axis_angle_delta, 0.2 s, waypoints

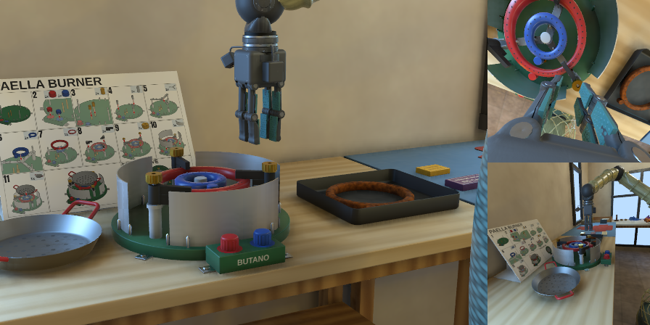R 681 37 173, 0 0 -100, -2 -100 0, 33. Base. Camera -290 748 406, 80 -55 -24, -57 -82 0

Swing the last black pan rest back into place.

position: 0.2 5.0 0.3; rotation: 0.00 0.00 1.00 14.7; gripper: 3.3
base: 0.0 0.0 0.0
